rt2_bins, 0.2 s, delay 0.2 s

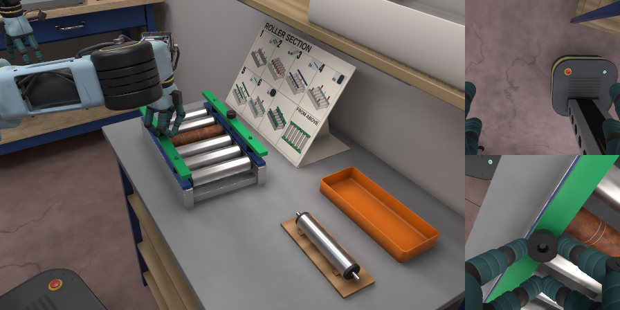R 444 -233 925, 0 0 -100, 97 25 0, 20, tips 18 -18 130, 19 18 130, -19 5 126, -19 -6 126. L 329 291 993, 0 0 -100, 0 -100 0, 112, tips 19 66 131, 19 -66 131, -19 -66 131, -19 66 131. Base. Camera -51 -958 1482, 57 57 -59, 70 -71 0

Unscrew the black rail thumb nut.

0 131 134 128 129 128 219 243 128 128 128 128 128 128 128 128 128 128 128 128 128 128 128 128 128 128 0 128 128 128 128 128 128 128 128 128 128 128 128 128 128 128
